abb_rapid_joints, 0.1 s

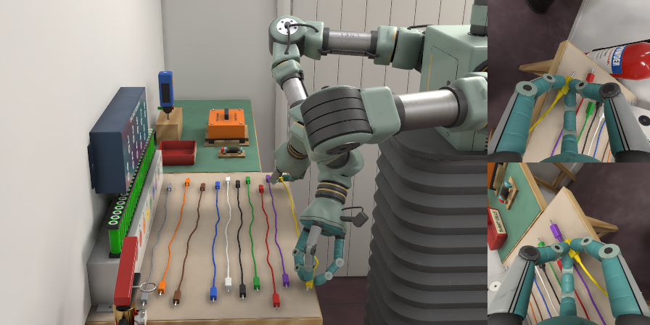R joints 98 14 -131 119 113 -117 37, 421 -220 35, 22 -64 -74, -24 70 -67, 5, tips 0 -7 144, 12 4 145, -11 4 145. L joints 95 24 -130 130 106 -125 38, 404 259 35, 30 59 -75, 34 67 67, 7, tips 0 8 143, 14 -6 146, -10 -3 144. Torso joints 415. Base. Camera 549 1194 635, -2 -93 -37, -100 2 0
T_ROB_R: MoveAbsJ [97.5,14.4,-131.1,119.1,113.1,-116.5,37.3], vmax, fine, tool0;
T_ROB_R: g_MoveTo 5.0;
T_ROB_R: Set_thumb [0.0,-6.9,143.5];
T_ROB_R: Set_index [12.0,4.2,145.0];
T_ROB_R: Set_middle [-11.2,4.2,144.8];
T_ROB_L: MoveAbsJ [94.7,23.9,-130.1,129.5,106.0,-124.6,38.3], vmax, fine, tool0;
T_ROB_L: g_MoveTo 6.9;
T_ROB_L: Set_thumb [0.0,8.4,143.5];
T_ROB_L: Set_index [13.8,-6.0,145.6];
T_ROB_L: Set_middle [-10.3,-3.4,143.8];
Set_torso [415.1];
Set_base [0.0,0.0,0.0];

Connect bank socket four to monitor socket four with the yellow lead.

T_ROB_R: MoveAbsJ [97.7,15.9,-130.0,121.4,107.6,-118.4,31.8], vmax, fine, tool0;
T_ROB_R: g_MoveTo 0.0;
T_ROB_R: Set_thumb [0.0,-5.7,143.2];
T_ROB_R: Set_index [-2.9,2.0,138.0];
T_ROB_R: Set_middle [1.8,1.2,138.7];
T_ROB_L: MoveAbsJ [95.5,22.7,-132.8,136.7,103.0,-127.2,41.0], vmax, fine, tool0;
T_ROB_L: g_MoveTo 0.0;
T_ROB_L: Set_thumb [0.0,8.6,143.8];
T_ROB_L: Set_index [5.5,-3.1,141.9];
T_ROB_L: Set_middle [-5.0,-3.9,141.5];
Set_base [-0.1,0.1,0.0];
